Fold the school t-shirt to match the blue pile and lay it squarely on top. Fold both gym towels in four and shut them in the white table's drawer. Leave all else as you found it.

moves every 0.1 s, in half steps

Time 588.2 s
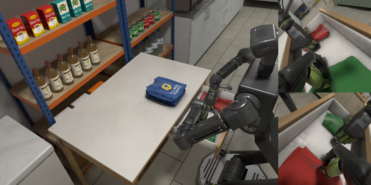C540 R602783536516596523445528421004t514531625i522550625m504549627r487548622l473549609e665711587 L578782501490598486444483419048t515484624i521421625m504421625r487421622l473419609e531726424

L503446500t500500501
L499438498502498499500
R500500497 L495434494503494498500t500502500
R498500494 L492430489505494496500
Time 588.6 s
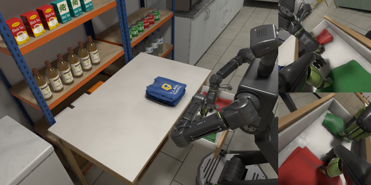C540 R602783536516596523445528421004t514531625i522550625m504549627r487548622l473549609e665711587 L578769502492599487446485417048t515484625i521421625m504421625r487421622l473419609e527720425

R496500491 L488430484505496496500
R493500488502500499500 L484430479503496498500
R491502484 L481434474503494498500
R491502482502500499500 L478440474503494498500
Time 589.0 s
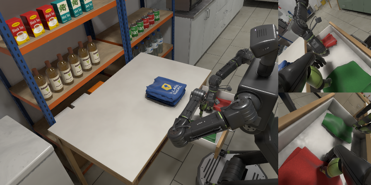C540 R600783534516596524446529421004t514531625i522550625m504549627r487548622l473549609e662712586 L575755498494599490448489415048t515485624i521421625m504421625r487421622l473419609e524713419

R492500483503500498500 L478448474503496498500
R494500485 L482458476503498498500
R494500489 L484466479502498499500
R497500492 L490480487
